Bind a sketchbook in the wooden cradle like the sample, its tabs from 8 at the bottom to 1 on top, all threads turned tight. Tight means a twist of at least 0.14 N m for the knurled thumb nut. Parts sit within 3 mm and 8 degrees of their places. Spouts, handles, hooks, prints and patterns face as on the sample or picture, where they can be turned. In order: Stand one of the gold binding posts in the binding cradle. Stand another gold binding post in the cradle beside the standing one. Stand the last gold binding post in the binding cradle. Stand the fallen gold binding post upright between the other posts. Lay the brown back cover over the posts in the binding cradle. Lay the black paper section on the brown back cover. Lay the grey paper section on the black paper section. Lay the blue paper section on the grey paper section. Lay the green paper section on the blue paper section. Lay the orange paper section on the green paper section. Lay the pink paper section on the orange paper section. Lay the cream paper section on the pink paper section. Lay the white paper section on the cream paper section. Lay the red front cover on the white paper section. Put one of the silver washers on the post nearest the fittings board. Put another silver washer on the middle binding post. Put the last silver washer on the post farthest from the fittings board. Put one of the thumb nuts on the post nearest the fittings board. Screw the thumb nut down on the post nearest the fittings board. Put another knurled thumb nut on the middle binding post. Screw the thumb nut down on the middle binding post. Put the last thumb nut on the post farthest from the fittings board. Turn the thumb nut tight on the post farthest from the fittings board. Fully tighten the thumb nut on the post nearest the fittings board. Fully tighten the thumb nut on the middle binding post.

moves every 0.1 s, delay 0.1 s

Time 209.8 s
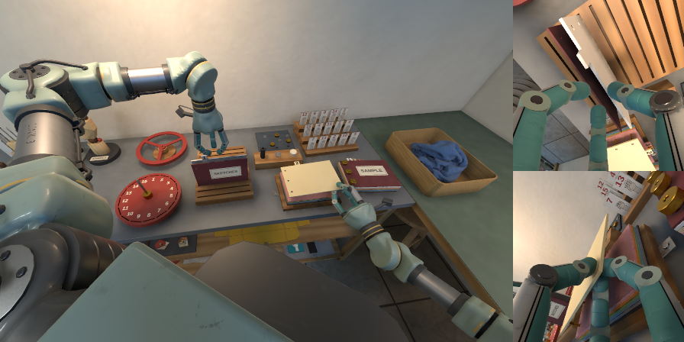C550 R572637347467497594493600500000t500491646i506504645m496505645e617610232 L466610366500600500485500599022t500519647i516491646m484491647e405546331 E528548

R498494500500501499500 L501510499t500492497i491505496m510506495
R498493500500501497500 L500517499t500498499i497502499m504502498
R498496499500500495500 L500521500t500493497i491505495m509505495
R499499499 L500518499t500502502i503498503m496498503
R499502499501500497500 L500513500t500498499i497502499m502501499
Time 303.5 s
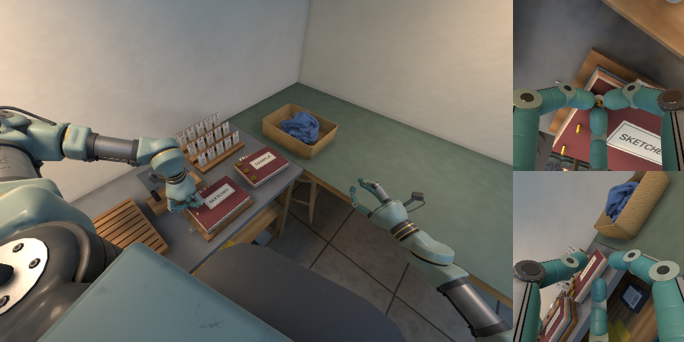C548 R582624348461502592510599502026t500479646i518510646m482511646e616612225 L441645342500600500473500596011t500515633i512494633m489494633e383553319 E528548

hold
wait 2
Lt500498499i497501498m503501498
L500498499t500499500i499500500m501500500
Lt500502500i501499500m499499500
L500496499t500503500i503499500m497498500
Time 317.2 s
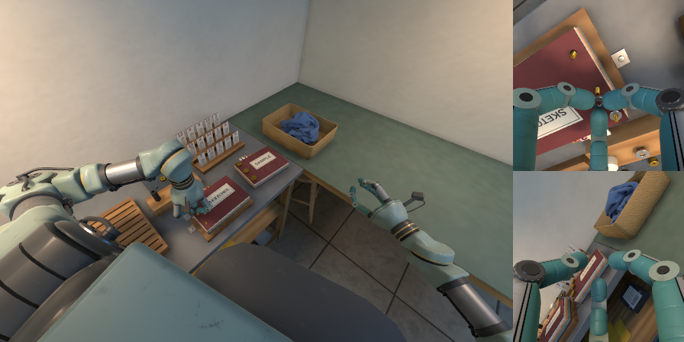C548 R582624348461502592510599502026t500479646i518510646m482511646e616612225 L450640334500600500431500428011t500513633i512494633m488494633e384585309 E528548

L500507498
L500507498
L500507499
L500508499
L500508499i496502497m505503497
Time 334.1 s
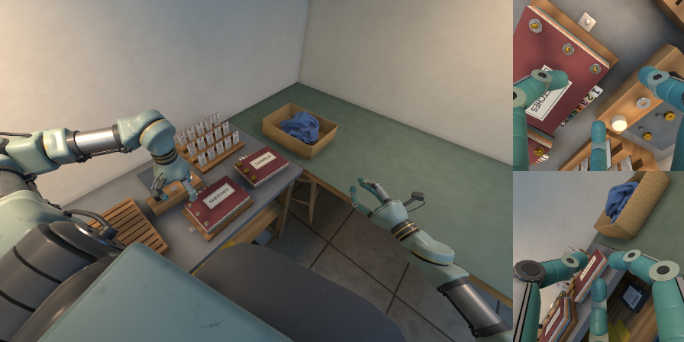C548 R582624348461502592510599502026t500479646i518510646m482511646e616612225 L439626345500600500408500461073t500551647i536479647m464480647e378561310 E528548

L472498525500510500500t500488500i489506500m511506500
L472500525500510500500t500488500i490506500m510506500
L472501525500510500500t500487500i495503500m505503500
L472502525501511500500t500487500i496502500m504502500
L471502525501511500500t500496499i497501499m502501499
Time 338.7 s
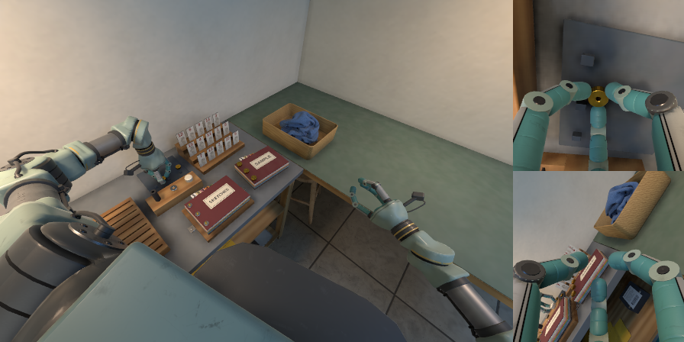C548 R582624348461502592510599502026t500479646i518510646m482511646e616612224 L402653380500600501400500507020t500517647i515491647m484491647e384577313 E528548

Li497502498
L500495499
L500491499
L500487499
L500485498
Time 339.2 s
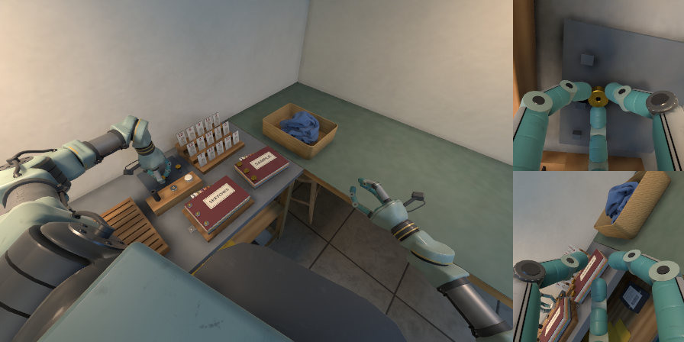C548 R582624348461502592510599502026t500479646i518510646m482511646e616612224 L402652380500600501400500507018t500516646i515492646m485491646e384577313 E528548

L500483498
L501478498
L504465496500499500500
L507452492500498500500
L514444484500496500500
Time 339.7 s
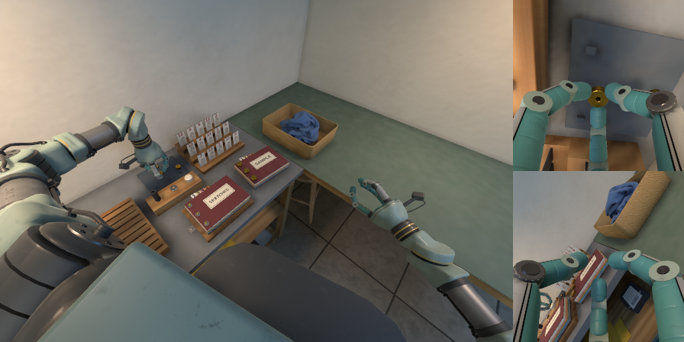C548 R582624348461502592510599502026t500479646i518510646m482511646e616612224 L403641379499600501400499506018t500516646i515492646m485491646e381569313 E528548

L522446476500494500500
L530456468500492500500
L536468463500491499500
L539480460499490499500
L540488459499489499500
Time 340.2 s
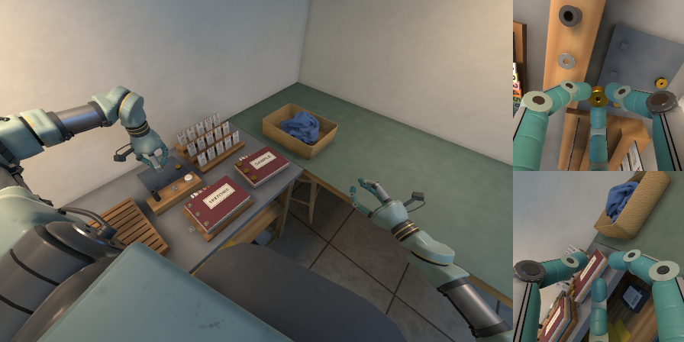C548 R582624348461502592510599502026t500479646i518510646m482511646e616612225 L414624369499600501400499496018t500516646i515492646m485491646e377556310 E528548

L540496458499489500500
L539501458500489500500
L540507458500489499500
L539512459500489499500
L536518463500490499500
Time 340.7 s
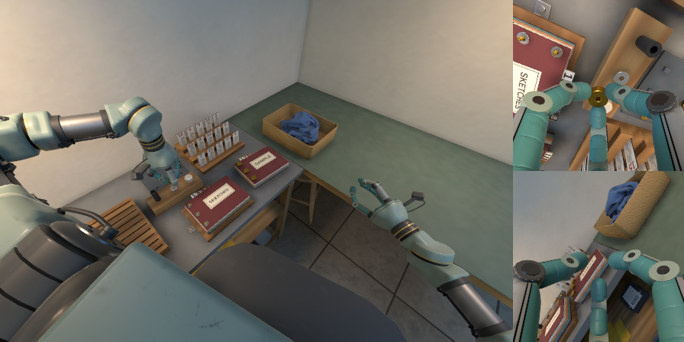C548 R582624348461502592510599502026t500479646i518510646m482511646e616612225 L431624352499600501402500480018t500516646i515492646m485491646e376552309 E528548

L531522469500492500500
L521521478500494500500
L512517487
L505510493
hold
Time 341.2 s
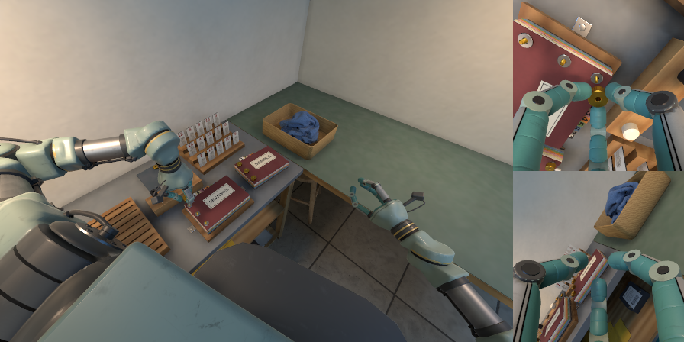C548 R582624348461502592510599502026t500479646i518510646m482511646e616612225 L441633342499600500404500471018t500516646i515492646m485491646e379567310 E528548

hold
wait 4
L499499500
hold
hold
hold
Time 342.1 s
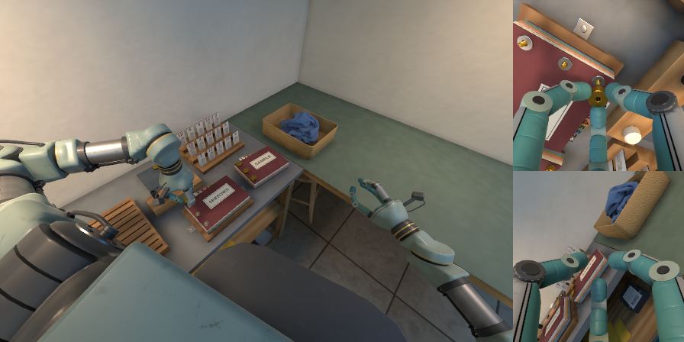C548 R582624348461502592510599502026t500479646i518510646m482511646e616612225 L441634342500600500404500471018t500516646i515492646m485491646e379567310 E528548

hold
L500504498t500497499i496502498m503503499
L500509498
L500512498
L500511499
L500509499
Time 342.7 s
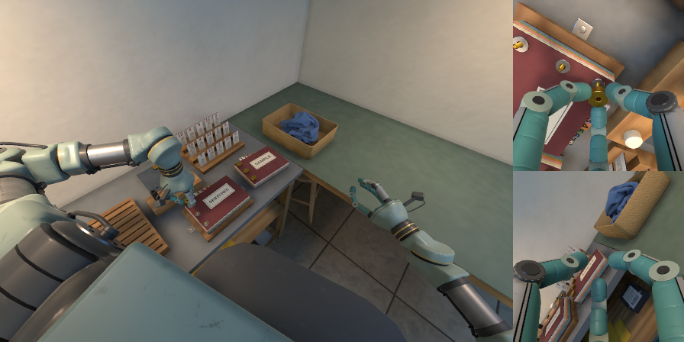C548 R582624348461502592510599502026t500479646i518510646m482511646e616612225 L441637342499600500404500471019t500517647i514491646m484491647e379569310 E528548

L500507499
L500506499
L500506499
hold
hold
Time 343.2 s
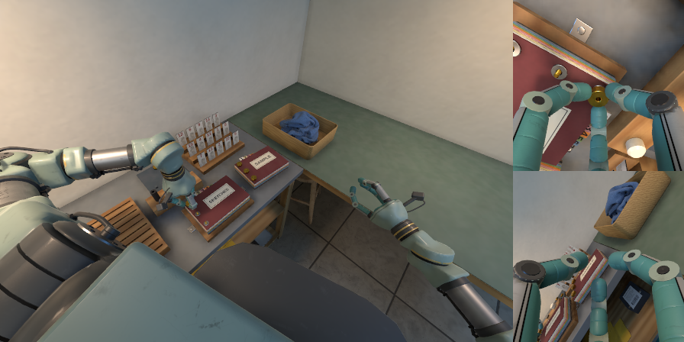C548 R582624348461502592510599502026t500479646i518510646m482511646e616612225 L441641342500600500404500471018t500517647i515491646m484491647e380571310 E528548

hold
L500500498500510500500t500495498i495503498m506503497
L500500498500522500500t500492497i491506496m510505495
L500500498500540500500t500491496i490507495m511506494
L500499499500555500500
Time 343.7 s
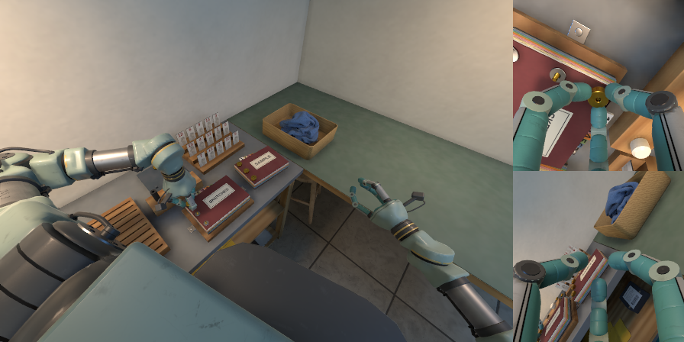C548 R582624348461502592510599502026t500479646i518510646m482511646e616612225 L441641342500600501402500480017t500516646i514491646m485492646e380571310 E528548

L500499499500566500500
L500499499500571500500
L500499499500572500500
L500499498500572500500
L500499499500572500500
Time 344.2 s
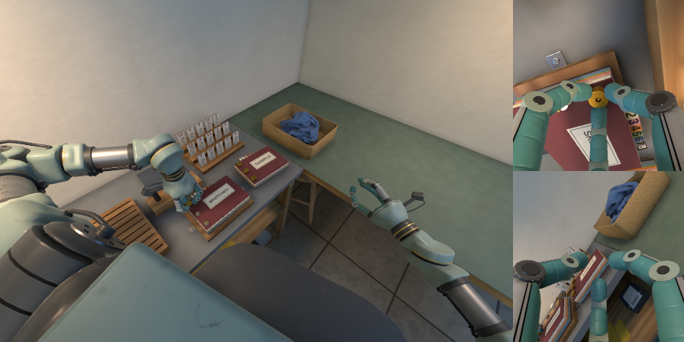C548 R582624348461502592510599502026t500479646i518510646m482511646e616612225 L441641342500600501424500565017t500516646i514492646m485492646e380567311 E528548

L500499498500571500500
L500499498500571500500
L500499498500572500500
L500499499500572500500
L500499499500572500500
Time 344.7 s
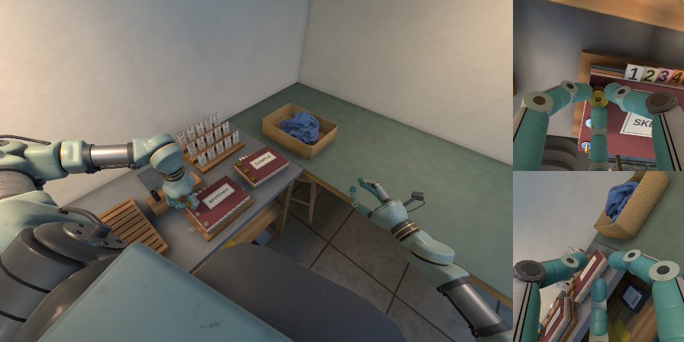C548 R582624348461502592510599502026t500479646i518510646m482511646e616612225 L441641342500600500528500596017t500516646i514492646m485492646e380565312 E528548

L500499499500571500500
L500499498500572500500
L500499498500572500500
L499499498500572500500m511505495
L499499499500571500500
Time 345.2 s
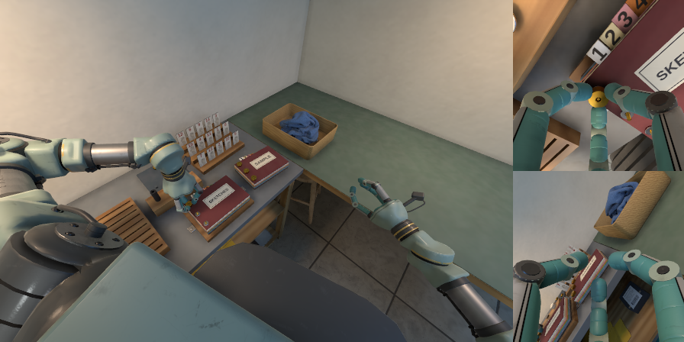C548 R582624348461502592510599502026t500479646i518510646m482511646e616612225 L441641342500600500597500524017t500516646i514492646m485492646e380563313 E528548

L499499499500571500500
L500499499500572500500
L500499499500572500500
L500499499500572500500
L500499499500572500500
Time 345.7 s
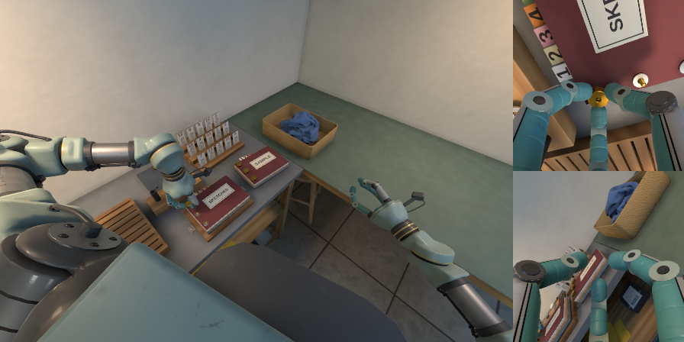C548 R586627346460502592510599502026t500479646i518510646m482511646e621614223 L445644339500600499577500436017t500516646i514492646m485492646e384565310 E528548

L500499499500572500500
L500499499500571500500
L500499499500571500500
L500499499500568500500
L500499499500549500500
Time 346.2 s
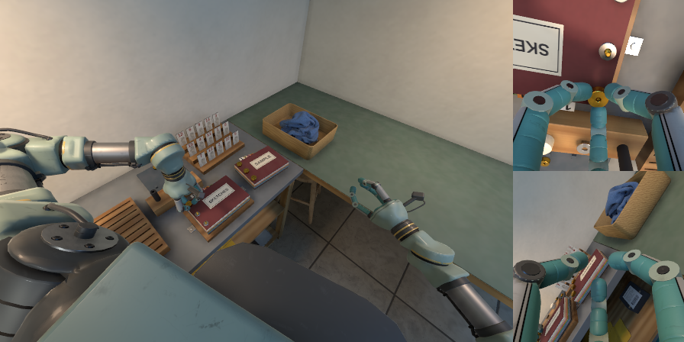C548 R582624348461502592510599502026t500479646i518510646m482511646e616612225 L441641342499600500474499404017t500516646i514492646m485491646e380562314 E528548

hold
Lt500494497i493504497m508503497
hold
hold
hold
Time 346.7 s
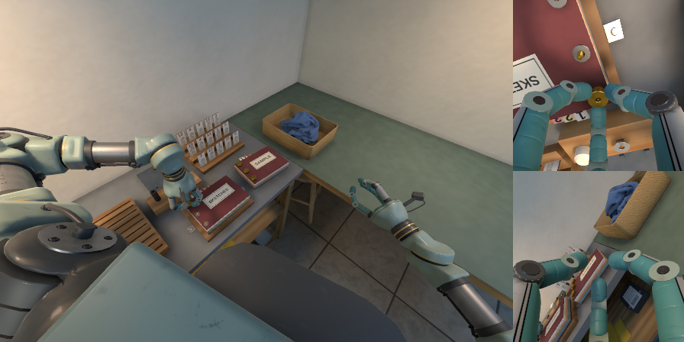C548 R582624348461502592510599502026t500479646i518510646m482511646e616612225 L441641342499600500444499417017t500516646i514492646m485491646e380562314 E528548

L500499499500492500500t500497499i497502498m504502498
L500499499500481500500t500500501i500501500m500501500
L500499499500462500500t500502500i501499500m499499500
L500499499500446500500t500503500i502498500m497499500
L500499499500436500500m497499500
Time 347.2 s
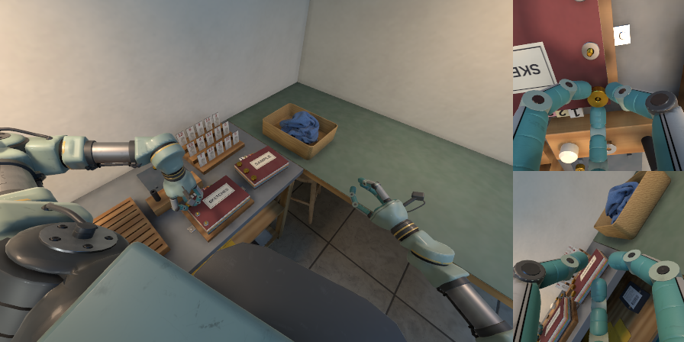C548 R582624348461502592510599502026t500479646i518510646m482511646e616612225 L441641342499600499477499403021t500518647i517491647m484490647e380562314 E528548

L500499499500432500500m498499500
L500499499500430500500t500501500
L500498499500430501500t500501500
L500498499500430501500
L500498499500430500500t500501500i501500500
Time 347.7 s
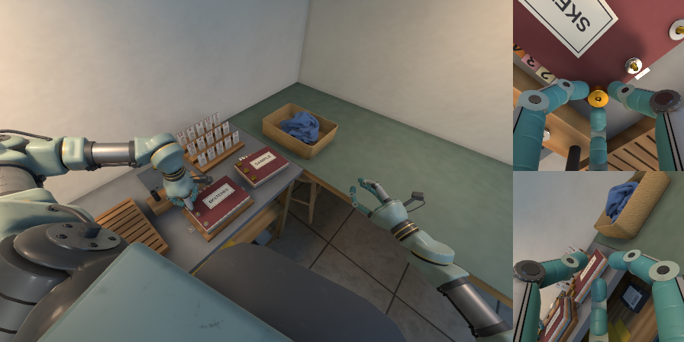C548 R582624348461502592510599502026t500479646i518510646m482511646e616612225 L441641342500600499570499428025t500520647i517490646m482489647e380563313 E528548

L500499499501429500500
L500499498501429500500
L500499498500430500500
L500499498500430500500
L500498499500430500500
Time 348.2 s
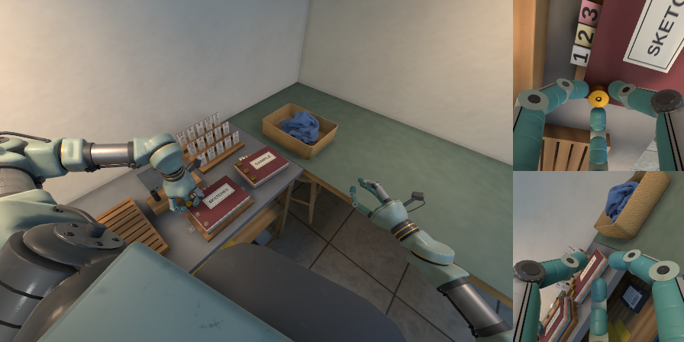C548 R582624348461502592510599502026t500479646i518510646m482511646e616612225 L441641342501600499599499513026t500521647i518490646m482489647e380564313 E528548

L500498499500430500500
L500498499500430500500
L500499499500430500500
L500499499500429500500
L500499498500429500500
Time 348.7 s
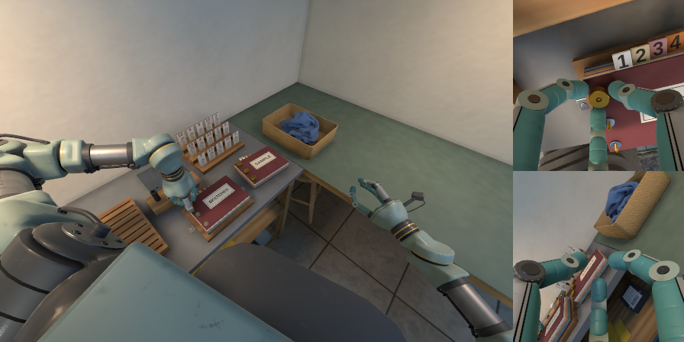C548 R582624348461502592510599502026t500479646i518510646m482511646e616612225 L441641342501600500541499591026t500521647i518490646m482489647e379564312 E528548

L500499498500430500500
L500498498500430500500
L501498499500430500500
L500499499500430500500
L500499499500430500500
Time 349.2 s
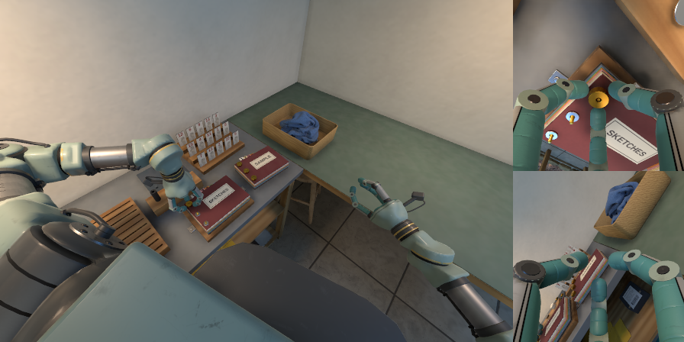C548 R582624348461502592510599502026t500479646i518510646m482511646e616612225 L441641342501600501435500576026t500521647i518490646m482489647e379567311 E528548

L500499499500430500500
L500498499500429500500
L500498498500429500500
L500498498500430500500
L500499498500434500500
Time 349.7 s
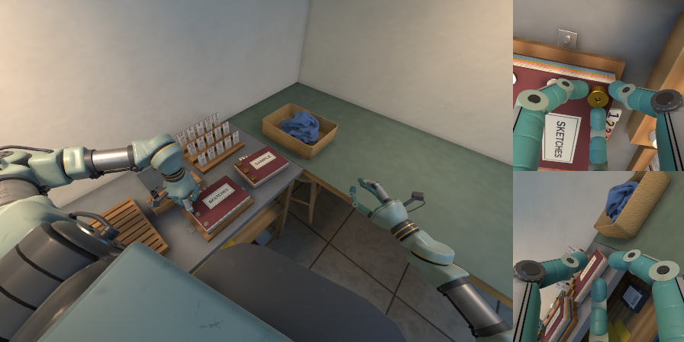C548 R582624348461502592510599502026t500479646i518510646m482511646e616612225 L441641342500600501401500483026t500521647i518490646m482489647e380571310 E528548

L500499499500453500500
L500499499500474500500
hold
hold
hold
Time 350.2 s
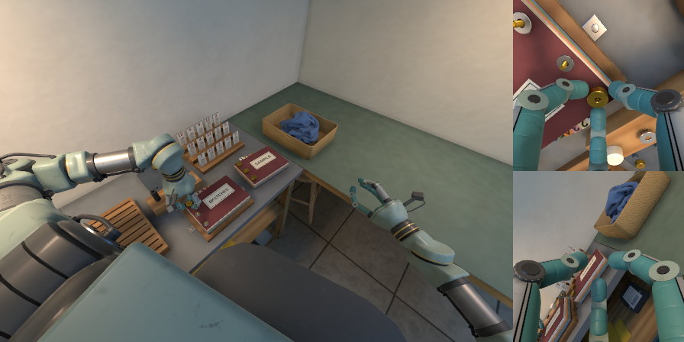C548 R582624348461502592510599502026t500479646i518510646m482511646e616612225 L441641342499600500417500444026t500521647i518490646m482489647e380574309 E528548

hold
L500499499500503500500t500495500i496502500m504503500
L500499499500507500500
L500499499500516500500t500495500i496502500m504503500
L500498499500526500500t500499500i499500500m501501500
L500498499500542500500t500494497i493504496m508504496
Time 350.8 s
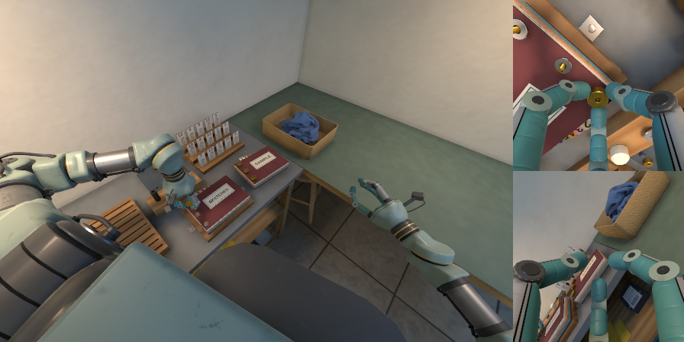C548 R582624348461502592510599502026t500479646i518510646m482511646e616612225 L441641342499600500409500458020t500517647i515491647m484491647e380573309 E528548

L500499499500555500500t500489494i487508492m514507492
L500499499501563500500t500485492i483511489m519509488
L500498499500567500500i484511490m518509489
L500498499500568500500t500487494
L500497499500569500500m517508491
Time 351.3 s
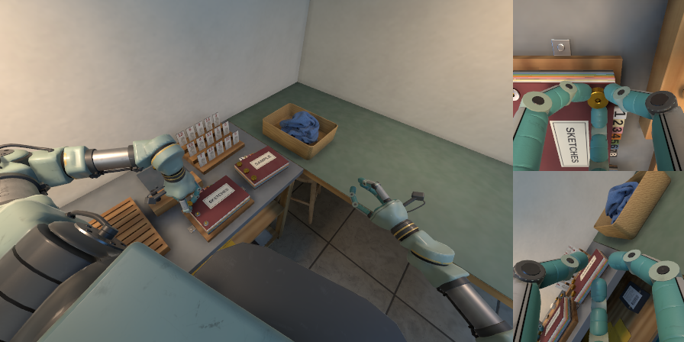C548 R582624348461502592510599502026t500479646i518510646m482511646e616612225 L441642342500600501406500534016t500515646i514491646m485493646e380569310 E528548

L500497499500568500500
L500498499500569500500
L500498499500568500500
L500498498500569499500i485511491m518507490
L500497498500569499500
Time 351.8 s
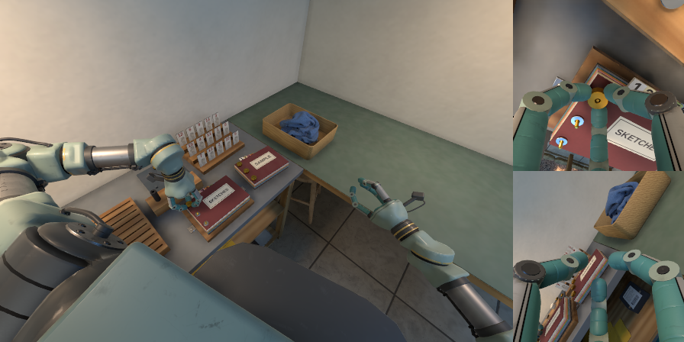C548 R582624348461502592510599502026t500479646i518510646m482511646e616612225 L441642342500600500478500597016t500515646i514491646m485492646e380566312 E528548

L500498498500569500500
L500498499501568500500
L500498499501568500500
L500497499500568500500
L500497498500569500500
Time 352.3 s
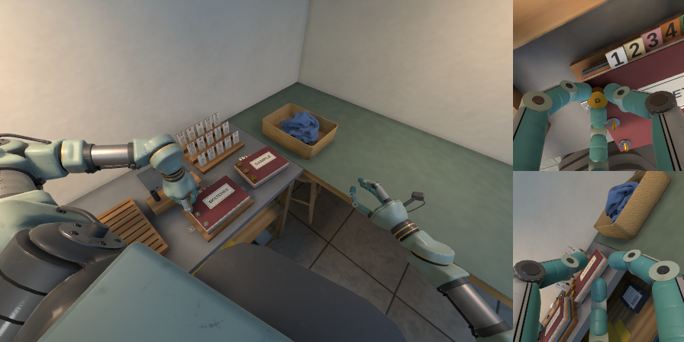C548 R586627346460502592510599502026t500479646i518510646m482511646e621614223 L446644339501600500570499572016t500515646i514492646m486492646e384567309 E528548

L499498499500569500500
L499498499500569500500
L499498499500569500500
L500497499500568500500
L500498499500568500500
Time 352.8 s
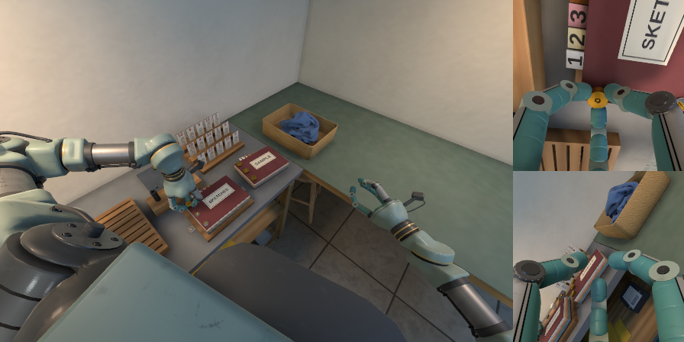C548 R586627346460502592510599502026t500479646i518510646m482511646e621614223 L445644339500600499598499480016t500515646i515492646m486492646e384566310 E528548

L500498499500568500500
L500498499500569500500
L500497499500569500500
L500497499500569500500
L500497499500569500500
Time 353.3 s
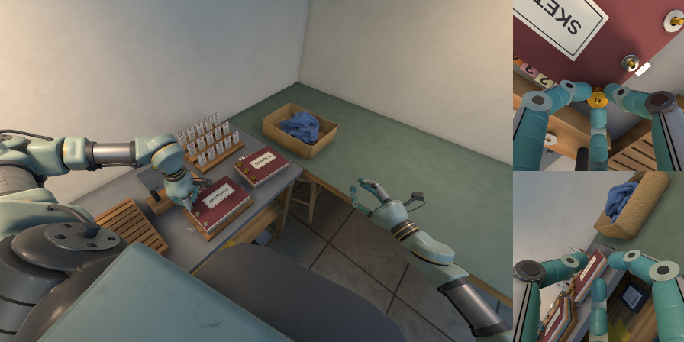C548 R586627346460502592510599502026t500479646i518510646m482511646e621614223 L445644339499600499536499407016t500515646i515492646m486492646e385566310 E528548

L500498499500569500500
L500498499501565500500
L500497499501546500500
L500497499500525500500
hold
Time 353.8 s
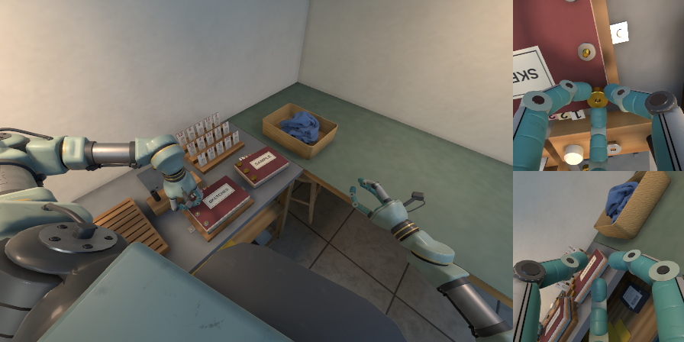C548 R582624348461502592510599502026t500479646i518510646m482511646e616612225 L441642342499600500452500413016t500515646i515492646m486492646e380562314 E528548

hold
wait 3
Li484511490m518507490
L501496499
hold
hold
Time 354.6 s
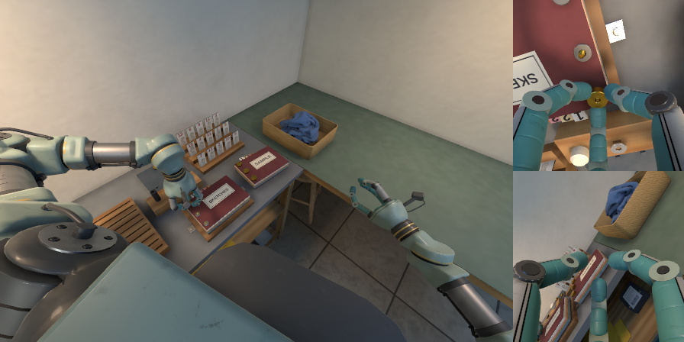C548 R582624348461502592510599502026t500479646i518510646m482511646e616612225 L441642342499600499448499415016t500515646i515492646m486491646e381562314 E528548

hold
L500497498501492500500t500490495i487508493m513505493
L500497498501480500500t500497498i496503498m505502498
L500497499500462500500t500501500i501500500m499500500
L500497499500447500500t500502500i501499500m498499500
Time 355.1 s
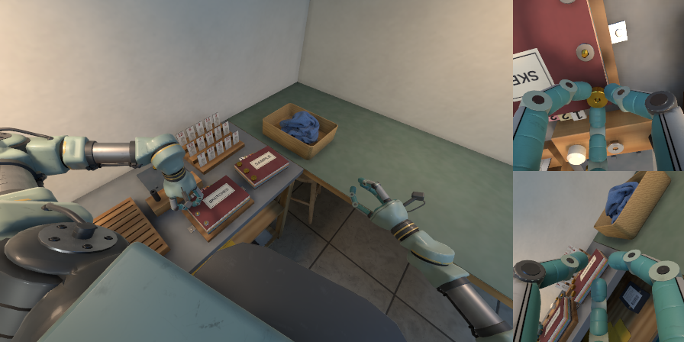C548 R582624348461502592510599502026t500479646i518510646m482511646e616612224 L441641342499600500460500408018t500516646i516492646m487490646e381562314 E528548

L501498499500436500500t500502500i502498500m497499500
L500498499500432500500
L500499498500431500500
L500499499500430500500i499500500m499500500
L500499498500430500500
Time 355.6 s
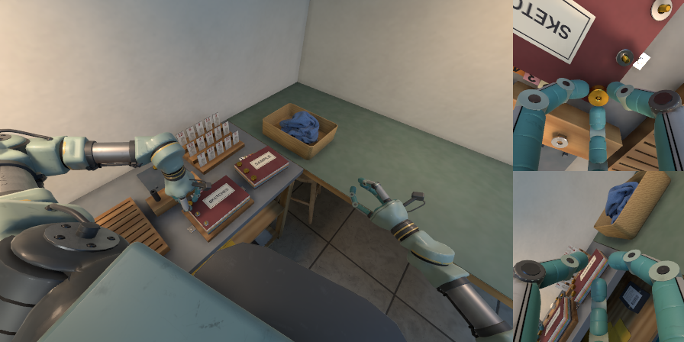C548 R582624348461502592510599502026t500479646i518510646m482511646e616612225 L441641342500600499540499408023t500519647i518491646m484489646e380563314 E528548

L500499499500430500500
L500498499500430500500
L500498499500430500500t500501500
L500499498500430500500
L500499498500431501500
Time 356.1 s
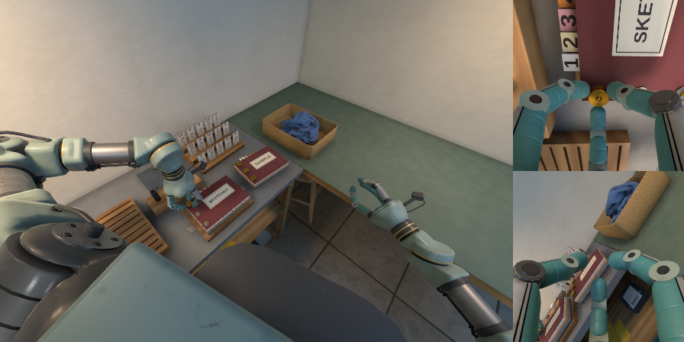C548 R582624348461502592510599502026t500479646i518510646m482511646e616612225 L441641342501600499600499496023t500519647i517491646m483490646e380563313 E528548

L500499498500431501500t500501500i501499500m499500500
L500498499500430500500
L500498499500430500500t500501500
L500498499500430500500
L500499499500430500500
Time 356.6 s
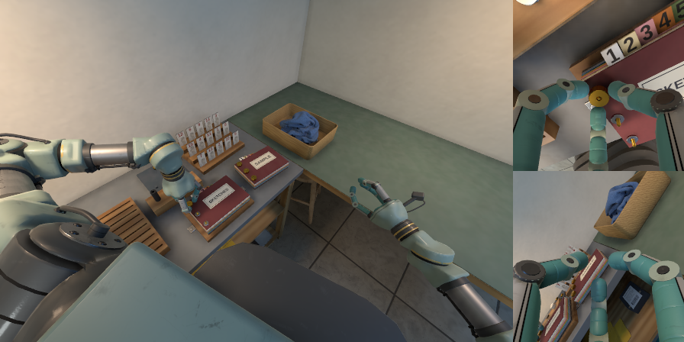C548 R582624348461502592510599502026t500479646i518510646m482511646e616612225 L441641342501600499564500577025t500520647i518490646m483490646e379564312 E528548

L501499498500430500500
L500499498500430500500
L501498498500431501500
L500498499500431501500
L500499499500431500500
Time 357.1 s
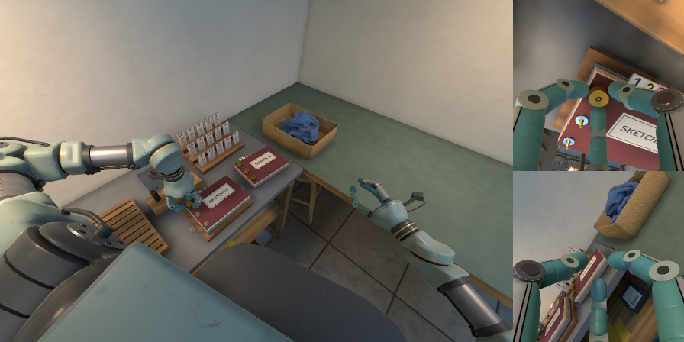C548 R582624348461502592510599502026t500479646i518510646m482511646e616612225 L441641342501600501468500595025t500521647i518490646m482490646e379566311 E528548

L500499499500430500500
L500499499500430500500
L500499499500430500500
L500498498500430500500
L500498499500430500500
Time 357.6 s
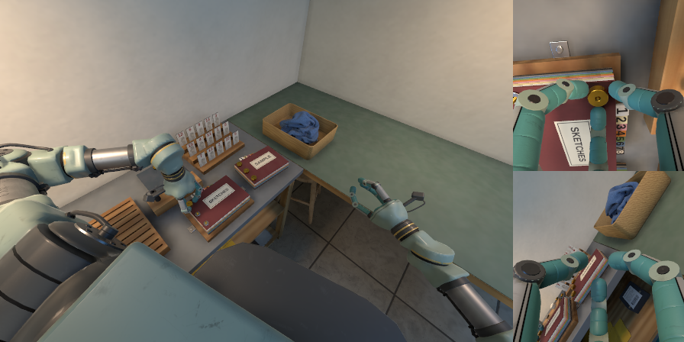C548 R582624348461502592510599502026t500479646i518510646m482511646e616612225 L441641342500600501401500513025t500521647i518490646m482490646e380571310 E528548

L500498499500434501500e502513498
L500499498500453500500
L500499499500475500500
L500499498500491500500
hold
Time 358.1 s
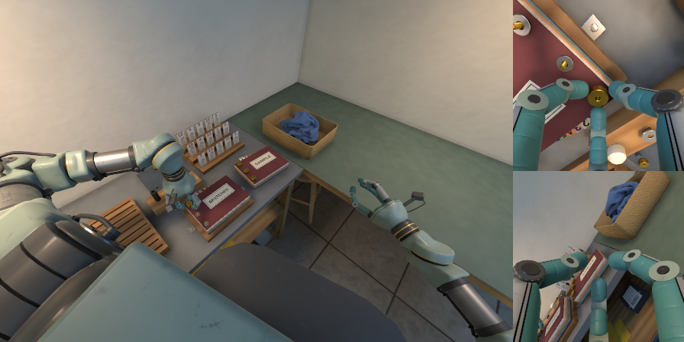C548 R582624348461502592510599502026t500479646i518510646m482511646e616612225 L441641342500600500417500445025t500521647i518490646m482490646e380574309 E528548

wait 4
L500499499
hold
hold
L500500499500503500500t500495500i496502500m503502500
L500500499500507500500
L500500499500516500500t500495500i496502500m503502500
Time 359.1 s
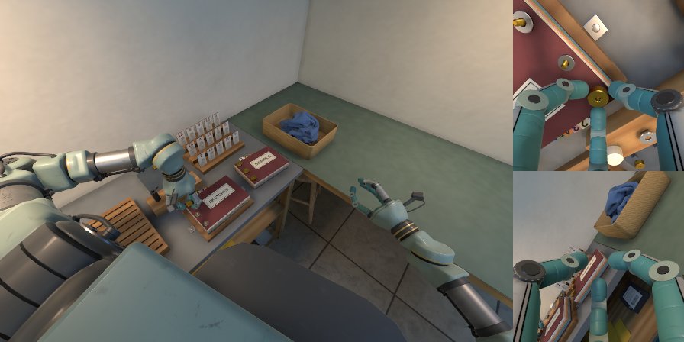C548 R582624348461502592510599502026t500479646i518510646m482511646e616612225 L441641342499600500417499444024t500520647i518490646m483490646e380574309 E528548

L499499499501526500500t500499500i498501500m504502500
L499499499501541500500t500495498i494504497m506503497
L500498499500555500500t500490495i488508493m512507493
L500499498500564500500t500485493i482511489m517509490
L500498499500567500500t500486493
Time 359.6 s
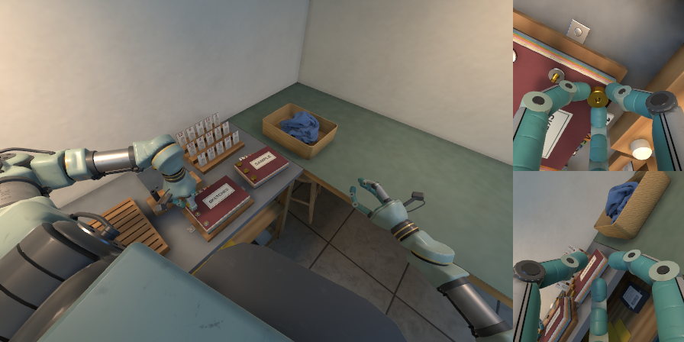C548 R582624348461502592510599502026t500479646i518510646m482511646e616612225 L441642342500600501400500495017t500516646i514491646m486493646e380570311 E528548

L499498498500568500500t500489494i487510492m513506493
L500498498500568500500t500491496i490509494m511504495
L500498498500568500500t500490495i488511492m513505493
L500498499500569500500t500488494i487512491m515506492
L500498499500569500500t500487493i485512490m517507491
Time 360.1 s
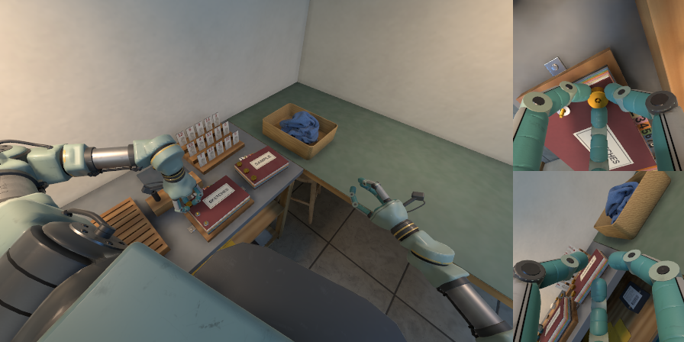C548 R582624348461502592510599502026t500479646i518510646m482511646e616612225 L441642342500600500441500581017t500516646i514491646m486493646e380567311 E528548

L500498499500569500500
L500498499500568500500i485512490m516507491
L500498499500568500500i485513490
L499498499500568499500
L499497499500569499500t500491496i490510494m511503495
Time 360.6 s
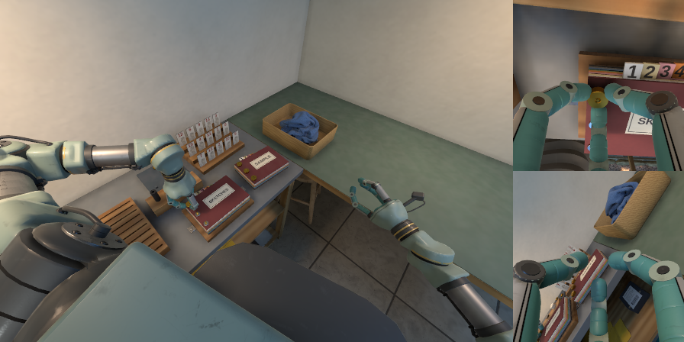C548 R586627346460502592510599502026t500479646i518510646m482511646e621614223 L446645339500600500535500594016t500516646i514491646m486492646e384568309 E528548

L499497499500569500500t500490495i488511492m513504493
L500498499501569500500t500488494i487512491m515505492
L500498499501569500500t500486493i485513490m516507491
L500498499500569500500
L500497499500569500500
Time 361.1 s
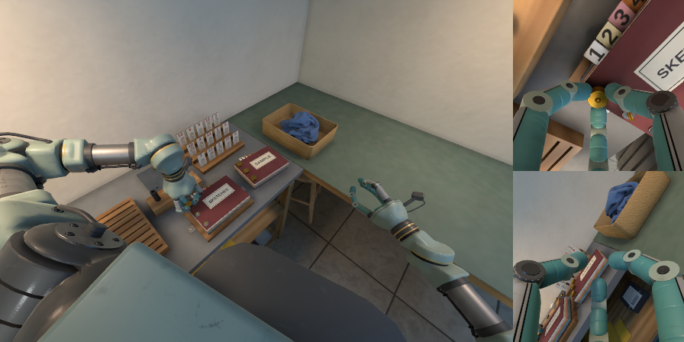C548 R586627346460502592510599502026t500479646i518510646m482511646e621614223 L445645339501600499595500530016t500516646i515492646m486492645e384567309 E528548

L500498499500568500500
L500497499500568500500
L500498499500568500500
L500497499500569500500
L500498499500569500500
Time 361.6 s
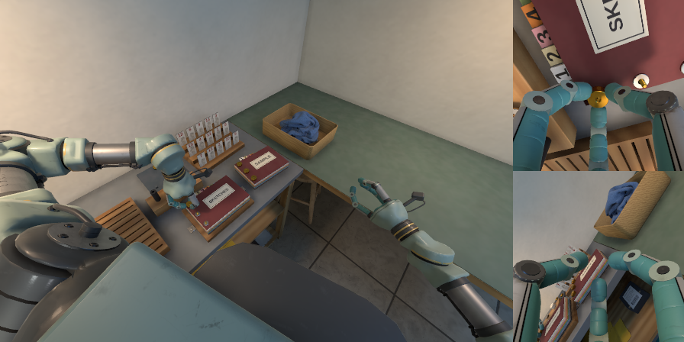C548 R582624348461502592510599502026t500479646i518510646m482511646e616612225 L441642342500600499577500436016t500516646i515492646m487492645e380563313 E528548

L500497499500569500500
L500497499500569500500
L500497499500569500500
L500498499500565500500
L500497499500546500500
